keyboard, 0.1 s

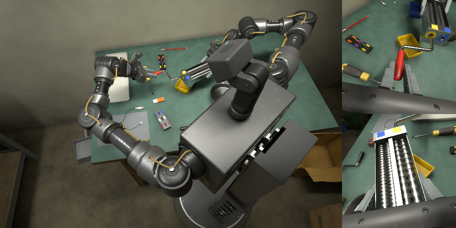R 130 926 784, -67 65 -36, -48 0 88, 74. L -136 900 751, 65 67 36, 48 1 -88, 19. Base. Camera 1059, -4 87 50, 100 5 0

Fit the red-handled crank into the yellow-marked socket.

R> x10 L> d1 w1 x19
